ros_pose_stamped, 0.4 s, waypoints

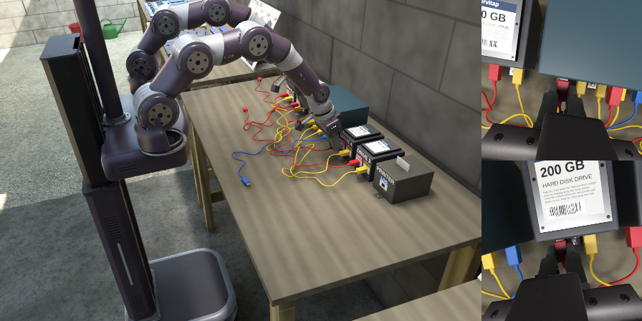R 611 -147 49, 36 1 -93, 2 -100 0, 16. L 609 89 98, 37 1 -93, 0 -100 -1, 16. Base. Camera 30 -1123 732, 21 81 -55, 96 -29 -6
right_pose: {position: {x: 0.6107, y: -0.1468, z: 0.0495}, orientation: {x: -0.983, y: -0.009, z: -0.183, w: 0.003}}
right_gripper: {position: 0.0159}
left_pose: {position: {x: 0.6088, y: 0.0890, z: 0.0985}, orientation: {x: -0.982, y: 0.001, z: -0.189, w: 0.004}}
left_gripper: {position: 0.0159}
base: {forward: 0.0000, left: 0.0000, turn_left: 0.000}

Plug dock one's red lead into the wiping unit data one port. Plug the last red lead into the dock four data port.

right_pose: {position: {x: 0.6359, y: -0.1462, z: 0.0519}, orientation: {x: -0.977, y: -0.009, z: -0.212, w: 0.003}}
right_gripper: {position: 0.0000}
left_pose: {position: {x: 0.6327, y: 0.0890, z: 0.1009}, orientation: {x: -0.976, y: 0.001, z: -0.217, w: 0.005}}
left_gripper: {position: 0.0000}
base: {forward: -0.0004, left: 0.0000, turn_left: 0.000}
